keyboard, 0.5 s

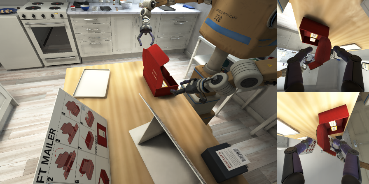R 85 421 945, 5 64 -76, 99 -13 -4, 60, tips 0 -38 146, 0 38 146. L 233 444 502, -36 67 65, -77 19 -62, 59, tips 0 38 146, 0 -37 147. Base. Camera 1465, 5 70 71, 100 -6 0

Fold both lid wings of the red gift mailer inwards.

R> a28 f15 s24 i1 q6 j8 x1 L> a48 r9 s7 k5 e9 j10
